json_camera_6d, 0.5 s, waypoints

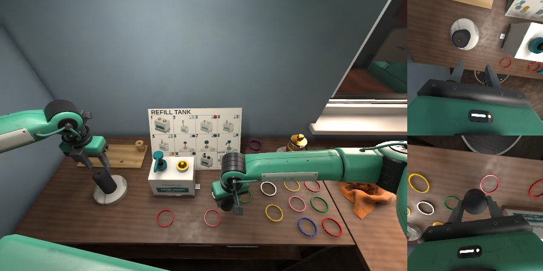R 86 238 650, 0 70 71, -96 19 -18, 55. L -354 100 603, -1 70 71, 100 3 -2, 51. Base. Camera 749, 0 -70 -71
{"right": {"position": [0.086, 0.238, 0.650], "rotation": [0.265, 0.686, -0.678, -0.964, 0.192, -0.183], "gripper": 0.055}, "left": {"position": [-0.354, 0.100, 0.603], "rotation": [0.035, -0.709, 0.705, 0.999, 0.028, -0.020], "gripper": 0.051}, "base": [0.000, 0.000, 0.000]}

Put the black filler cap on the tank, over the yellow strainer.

{"right": {"position": [0.007, 0.143, 0.635], "rotation": [0.565, 0.590, -0.577, -0.825, 0.404, -0.395], "gripper": 0.052}, "left": {"position": [-0.354, 0.100, 0.602], "rotation": [0.035, -0.708, 0.705, 0.999, 0.029, -0.019], "gripper": 0.051}, "base": [0.000, 0.000, 0.000]}
